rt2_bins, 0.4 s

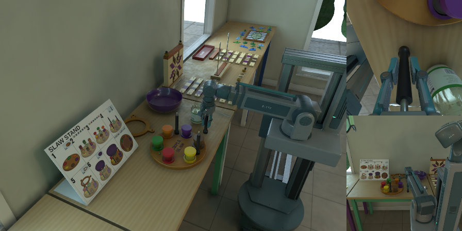R 159 -459 65, 0 0 -100, -10 -99 0, 21. Base. Camera 1331 -120 971, -74 -35 -58, -43 91 0

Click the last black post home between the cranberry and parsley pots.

0 128 128 128 128 128 128 235 128 128 128
